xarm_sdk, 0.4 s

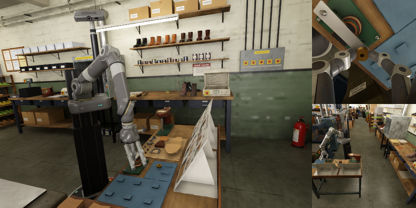R 628 134 893, 0 1 -100, 100 -4 0, 22, tips 0 -28 175, 30 120 161, 0 18 177, -30 123 159. Base. Camera 1471 -145 1367, -86 46 -21, 49 87 -7
arm.set_servo_cartesian([628.1, 133.8, 893.0, -179.9, -0.3, 87.5])
arm.set_gripper_position(122)
arm.move_thumb(0.0, -27.6, 175.3)
arm.move_index(30.3, 120.0, 161.1)
arm.move_middle(0.0, 17.6, 177.4)
arm.move_ring(-30.3, 122.8, 158.7)
base.move(0.0, 0.0, 0.0)

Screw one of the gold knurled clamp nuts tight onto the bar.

arm.set_servo_cartesian([627.6, 130.3, 892.8, -180.0, -0.1, 35.1])
arm.set_gripper_position(41)
arm.move_thumb(0.0, -13.0, 170.4)
arm.move_index(30.3, 119.9, 161.2)
arm.move_middle(0.0, -2.9, 168.5)
arm.move_ring(-30.3, 123.2, 158.8)
base.move(0.3, 0.0, 0.0)
